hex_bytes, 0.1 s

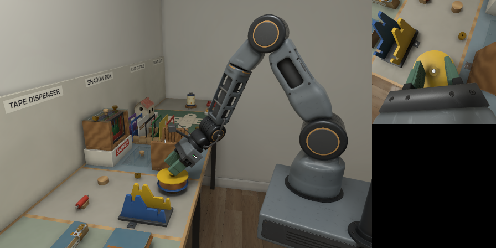R -49 420 769, -73 66 -15, -29 -10 95, 45. Base. Camera 1361, 0 33 94, 100 0 0

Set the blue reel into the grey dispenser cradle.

8097F078280288867C86A800800800
